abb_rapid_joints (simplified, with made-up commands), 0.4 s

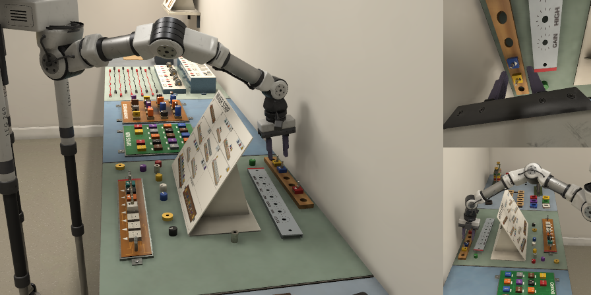R joints 7 110 -135 68 -52 53 104, 876 198 75, 13 7 -99, -86 -49 -15, 40. Torso joints 671. Base. Camera 1088 -1189 670, -26 89 -39, 95 30 4
MoveAbsJ [6.8,109.8,-134.7,67.8,-52.2,52.9,103.6], v10, fine, tool0;
g_MoveTo 40.5;
Set_torso [670.9];
Set_base [0.0,0.0,0.0];

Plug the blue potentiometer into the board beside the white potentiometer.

MoveAbsJ [7.4,100.5,-127.8,60.7,-62.0,56.4,104.3], v150, fine, tool0;
Set_base [0.0,-0.2,0.0];
